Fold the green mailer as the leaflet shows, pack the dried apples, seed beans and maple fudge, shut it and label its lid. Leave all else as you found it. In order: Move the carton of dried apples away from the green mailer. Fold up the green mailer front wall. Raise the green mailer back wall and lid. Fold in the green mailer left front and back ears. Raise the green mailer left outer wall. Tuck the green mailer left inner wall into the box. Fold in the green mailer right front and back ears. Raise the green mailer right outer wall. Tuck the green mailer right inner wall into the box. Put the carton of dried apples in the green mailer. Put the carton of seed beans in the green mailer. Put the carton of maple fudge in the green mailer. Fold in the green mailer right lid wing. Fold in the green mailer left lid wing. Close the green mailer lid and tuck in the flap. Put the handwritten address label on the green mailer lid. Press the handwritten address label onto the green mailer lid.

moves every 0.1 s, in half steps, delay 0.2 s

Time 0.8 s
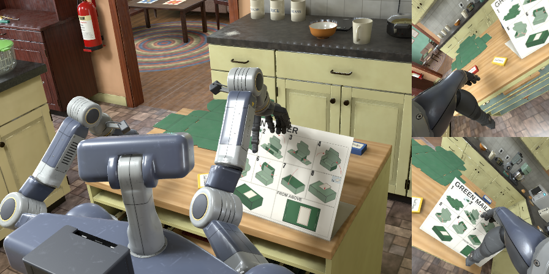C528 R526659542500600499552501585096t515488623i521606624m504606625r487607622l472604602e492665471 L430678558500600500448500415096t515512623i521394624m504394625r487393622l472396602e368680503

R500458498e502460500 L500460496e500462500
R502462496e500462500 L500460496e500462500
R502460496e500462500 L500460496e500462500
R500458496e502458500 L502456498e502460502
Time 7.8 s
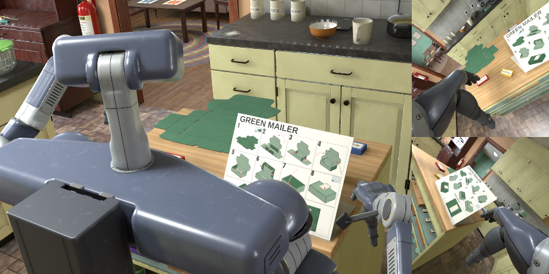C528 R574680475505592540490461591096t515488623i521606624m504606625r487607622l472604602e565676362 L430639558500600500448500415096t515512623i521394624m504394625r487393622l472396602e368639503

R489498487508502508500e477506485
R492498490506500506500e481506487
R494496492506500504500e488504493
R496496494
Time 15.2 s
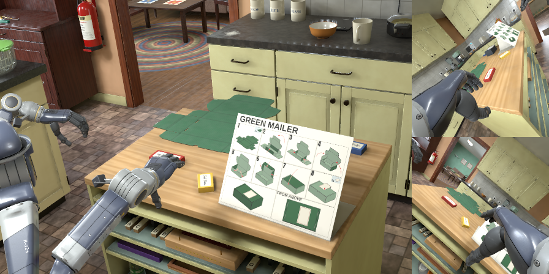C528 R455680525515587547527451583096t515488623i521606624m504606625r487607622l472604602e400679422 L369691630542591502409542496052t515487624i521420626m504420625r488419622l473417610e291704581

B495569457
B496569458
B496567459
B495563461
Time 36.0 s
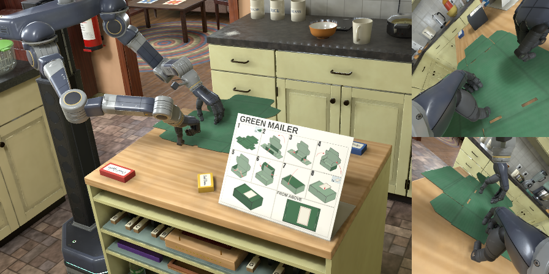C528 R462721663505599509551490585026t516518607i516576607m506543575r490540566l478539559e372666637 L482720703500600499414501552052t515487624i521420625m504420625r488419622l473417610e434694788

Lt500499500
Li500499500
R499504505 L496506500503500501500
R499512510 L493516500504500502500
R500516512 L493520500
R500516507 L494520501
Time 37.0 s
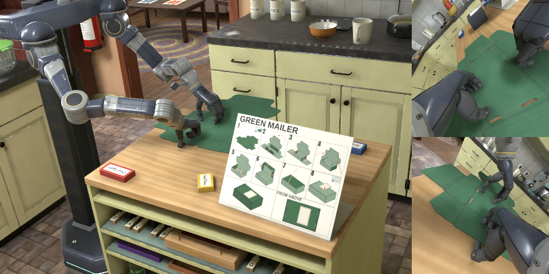C528 R462725666505599509551490585027t516518606i516576607m506543575r490540566l478539559e373667639 L482720703500600500414500552052t515486624i521419625m504419625r488419622l473417610e434694788

R506506515t500501500 Lt500501501
R505506513t500501500
R504504511
R503498510t499502500
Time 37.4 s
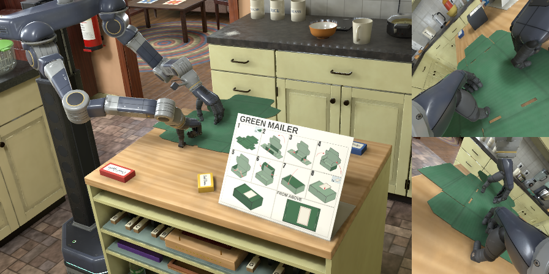C528 R463725666505600508552490585027t517517607i516576607m506543575r490540566l478539559e374667640 L482720703500600500414500552052t514486625i521419625m503419625r488419622l473417610e434693787

R502496511 Lt502501500i500501500m501501501
R503494510t498503499
R501494506 Li500500501
R499494503502500499500t498504498
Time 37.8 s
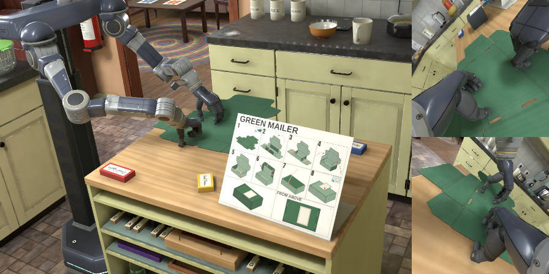C528 R463724667505600508551490585028t517516608i516576607m506543575r490540566l478539559e374667639 L482720703500600500414500552052t514487625i521420625m504420625r488419622l473417610e434693787

R497496499t498505498 Lt502500500m501500501
R495498496
R495504496t499504498
R498510497
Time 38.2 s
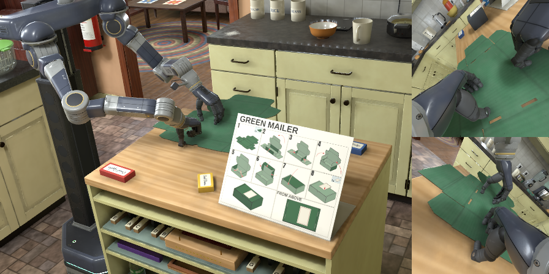C528 R462724666506599509551490585026t516518607i516576607m506543575r490540566l478539559e373668639 L482720703501600500414501552052t515487624i522420626m504420625r488419622l473417610e434694788

R501510502 Li499500500
R505506509t501500500
R505504513
R506504515t501499500 L494520501503500505500
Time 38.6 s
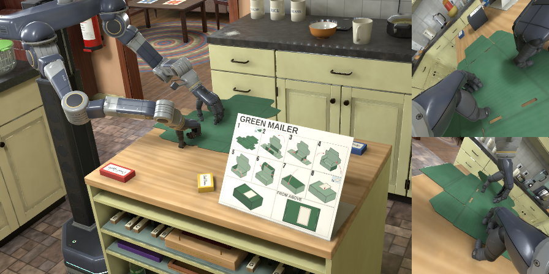C528 R462725666506599509552490585024t516521605i516576607m506543575r490540566l478539559e373668639 L482720703501600500414501552052t514487624i521420626m504420625r488419622l473417610e434694788

R507504517 Lt503500500m501500500
R506506518
R505502516504500500500t501501500 Li500500499
R504498514508500498500t501502500e500500500 L495520503
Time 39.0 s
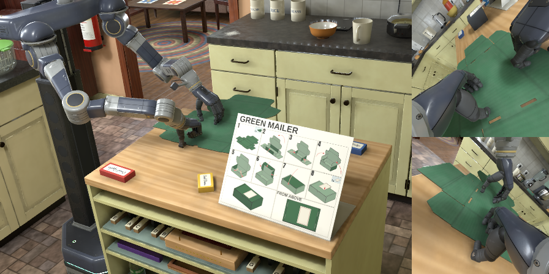C528 R463725666506599508552490585027t517518606i516576607m506543575r490540566l478539559e374668640 L482720703501600500414501552052t515487624i521420626m504420625r488419622l473417610e434694787

R503492512512498493500 Lt503500501m501499501
R500486512519498489500t500504499 Lm500499501
R500482512524500486500 Li500500501
R501480509526500485500
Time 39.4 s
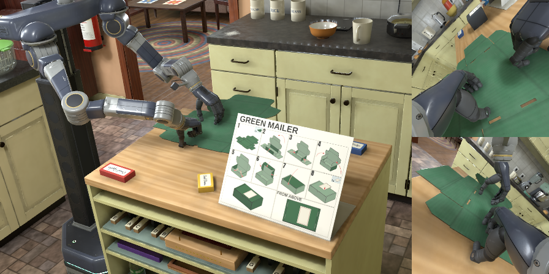C528 R463724667509599514551483584029t517516608i516576607m506543575r490540566l478539559e373668639 L482720703500600500414500552052t515487624i521420625m505420625r488419622l473417610e434693787

R502480511524498486500t499506497
R503480512519498489500
R504478514512500493500t499506497 Li501500500
R502478503t500499500
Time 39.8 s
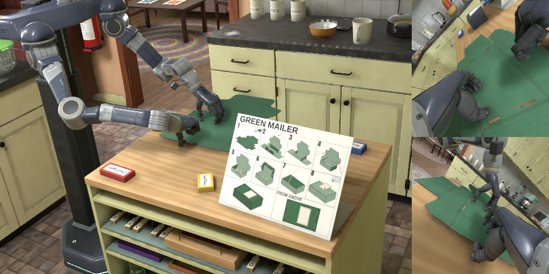C528 R463719668519593531548463580026t516519606i516576607m506543575r490540566l478539559e369673640 L482720703500600500414500552052t515487625i520419625m504420625r488419622l473417610e434693787

R504474507502500499500t500497501 Lt502500500m499499501
R508470514 Li501501501
R513472522
R516476528e513486499
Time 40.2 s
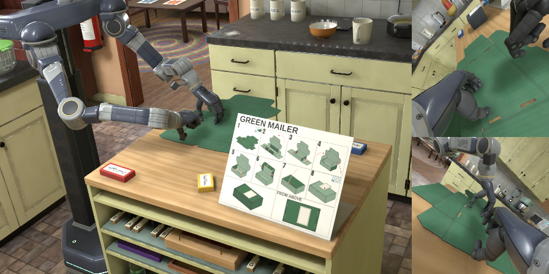C528 R464714670521591535547460578025t516519606i516576607m506543575r490540566l478539559e369674640 L482720703500600500414500552052t515487625i521419625m505420625r488419622l473417610e434693787

R518482531 Lm499498501
R519488533 Lt501500500
R519492533 Li501501500
R519496533
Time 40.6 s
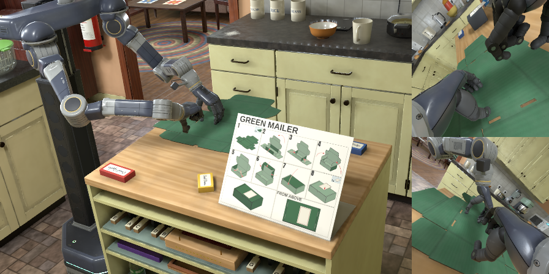C528 R468710676521592534547460578026t516519606i516576607m506543575r490540566l478539559e371671640 L482720703501600500414501552052t516487625i521420626m504420625r488419622l473417610e434694788

R516500523
hold
hold
Lm499497501
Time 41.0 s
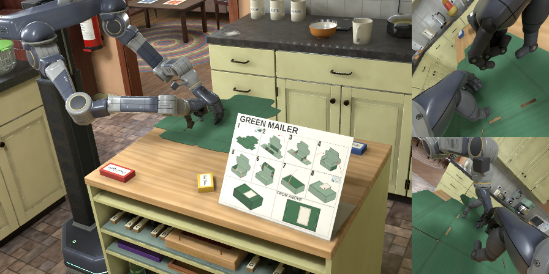C528 R472709682521592535547460578026t516519606i516576607m506543575r490540566l478539559e375671643 L482720703500600500414501552052t516487625i521420626m504420625r488419622l473417610e434694787

hold
hold
R500502500
Lt500500499i501501500
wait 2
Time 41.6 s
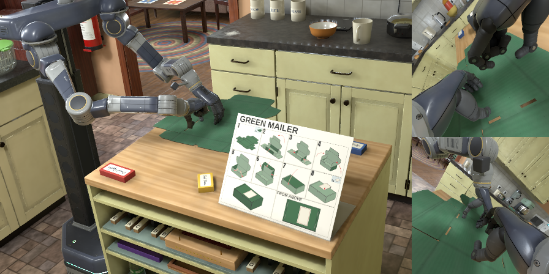C528 R471709682521591534547460578026t516519606i516576607m506543575r490540566l478539559e375671643 L482720703501600500414501552052t515487625i521420626m504420625r488419622l473417610e434694787

R481510472486500508500
R464520442472500516500e485470470
R457522430469502518500e484464465 Lt500499501
R461528437472502519500 Lm499496501
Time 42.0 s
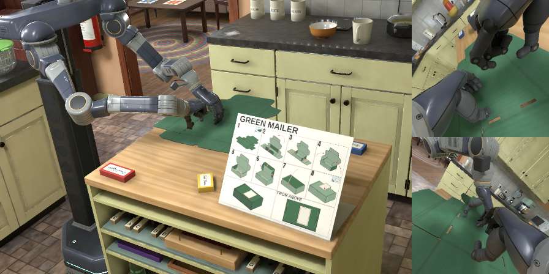C528 R470710679519593531548464580026t516519606i516576607m506543575r490540566l478539559e374670642 L482720703501600499414501552052t515487624i521420625m504420625r488419622l473417610e434694788

R475546461480500514500 Li502500500
R490560487488500507500
R498550501 Lm500497501
R502526503 Li501501500
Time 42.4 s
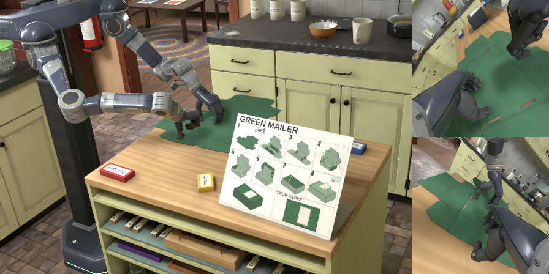C528 R462717666507599511552487584026t516519606i516576607m506543575r490540566l478539559e371665637 L481720703501600500414501552052t515486624i521419625m503419625r488419622l473417610e434694787

R502512503 Li500501500
R501508502
R504508507t501500500
R508508514t501500501 Lt500501500
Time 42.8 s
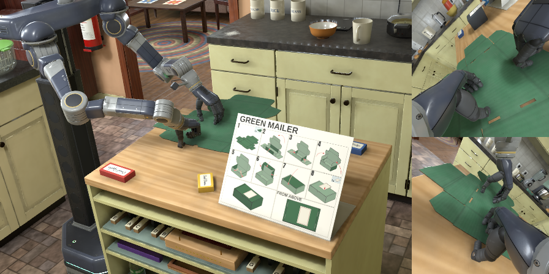C528 R462725666506599509552489585026t516518606i516576607m506543575r490540566l478539559e372668639 L481720703500600500414500552052t515486624i522419625m504420625r488419622l473417610e434693787

R506508515
R504506511 Li499502500
R504504511 Lm501497502
R503500510t499501500
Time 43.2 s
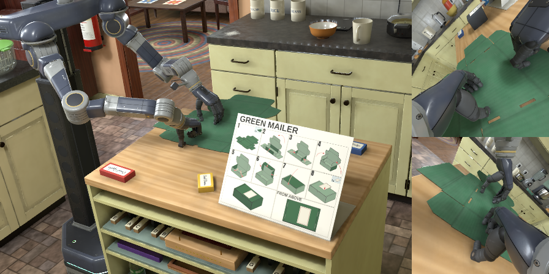C528 R463725667506599508553490584027t517518607i516576607m506543575r490540566l478539559e373668639 L481720703500600500414500552052t515486624i522419625m503419625r488419622l473417610e434693787

R502498511t499502500
Lt501501501
Rt499503499
R502500508t499504498
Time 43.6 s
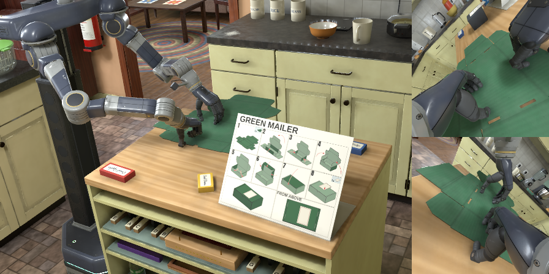C528 R463724667506599508553490584028t517516608i516576607m506543575r490540566l478539559e373668639 L482720703501600500414500552052t515487624i521420625m503420625r488419622l473417610e434694787

Li500500501m501496502
R504500511t499505498
R505498513
R505496513
R505494513 Lt501502499i500499500
R505492513500498500500t499505497e506490499
